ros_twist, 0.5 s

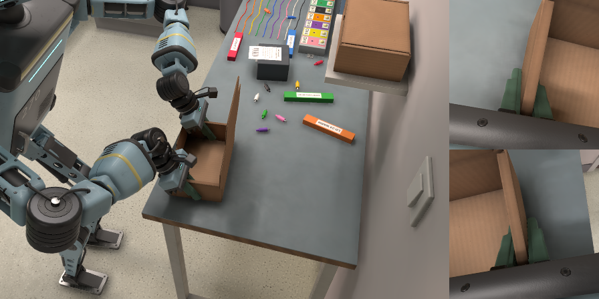R 553 -108 825, 55 0 -84, 2 -100 2, 10. L 546 118 821, 51 2 -86, 4 -100 -1, 9. Base. Camera 752 -746 1760, -12 65 -75, 98 19 0

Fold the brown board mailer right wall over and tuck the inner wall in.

right_twist: {linear: {x: 0.000, y: 0.000, z: -0.014}, angular: {x: 0.00, y: 0.01, z: 0.00}}
right_gripper: {position: 0.008}
left_twist: {linear: {x: 0.000, y: 0.000, z: 0.000}, angular: {x: 0.00, y: 0.00, z: 0.00}}
left_gripper: {position: 0.000}
cmd_vel: {linear: {x: 0.000, y: 0.000}, angular: {z: 0.000}}
